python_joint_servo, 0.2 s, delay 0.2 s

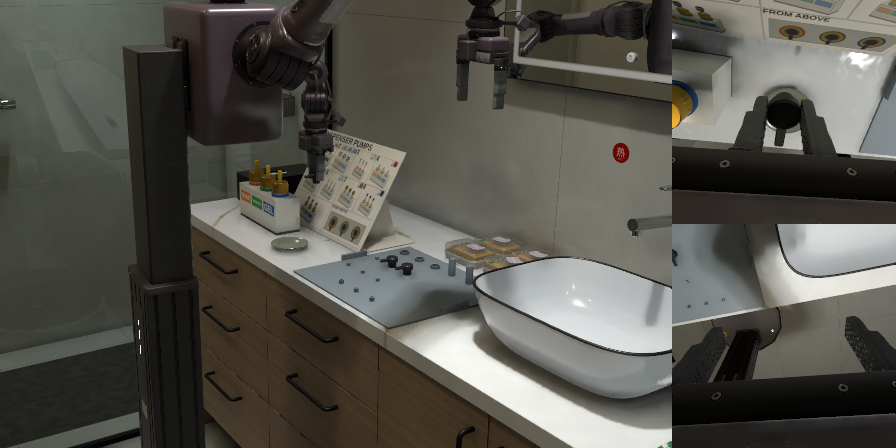R joints -22 139 31 102 -78 43 130, 460 -317 499, 0 0 -100, 0 -100 0, 110. L joints 75 73 -93 96 -73 -6 -59, 434 402 189, 1 0 -100, 14 -99 0, 28. Torso joints 885. Base. Camera -519 -1685 746, 42 86 -29, 90 -44 0
right.servo_j([-0.381, 2.422, 0.536, 1.785, -1.354, 0.748, 2.268])
right.gripper.move(0.110)
left.servo_j([1.312, 1.269, -1.620, 1.681, -1.274, -0.110, -1.033])
left.gripper.move(0.028)
torso.move(0.885)
base.move(0.000, 0.000, 0.000)

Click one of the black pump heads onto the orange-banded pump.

right.servo_j([-0.382, 2.424, 0.536, 1.784, -1.354, 0.748, 2.268])
left.servo_j([1.324, 1.438, -1.586, 1.583, -1.302, -0.037, -1.289])
left.gripper.move(0.020)
